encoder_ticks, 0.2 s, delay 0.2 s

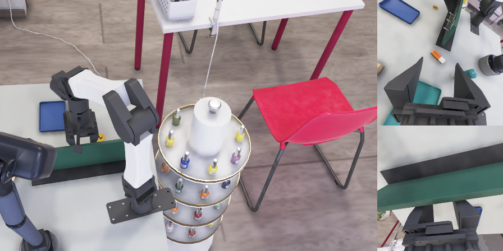R joints 25 5 114 66 87 31, 252 -177 863, -10 1 -99, 11 99 0, 42. L joints 9 -5 141 37 34 112, 276 101 901, -5 -83 -56, -98 -6 18, 75. Camera -519 -63 2046, 52 -30 -80, -35 -93 13
2330,2104,3346,2801,3038,2398,42,2149,1989,3652,2466,2439,3320,75

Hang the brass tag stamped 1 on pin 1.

2332,2099,3349,2798,3038,2400,29,2149,1989,3652,2466,2439,3320,75
